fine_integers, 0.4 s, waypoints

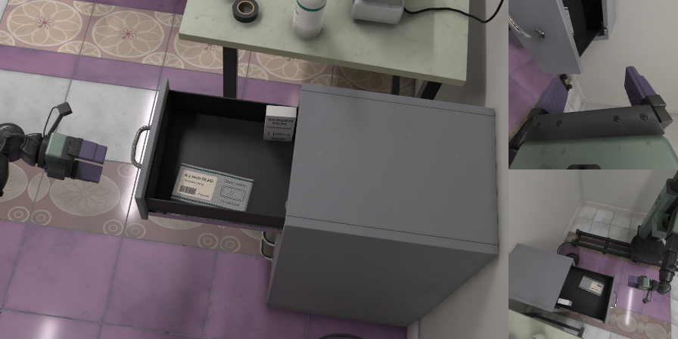R 680 -316 756, -1 -97 -26, 1 -26 97, 94. Camera 118 -672 2008, 43 2 -90, 12 -99 4
68008,-31648,75573,18339,6,-98,9400

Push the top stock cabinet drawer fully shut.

67952,-31569,65334,18150,8,-99,9400
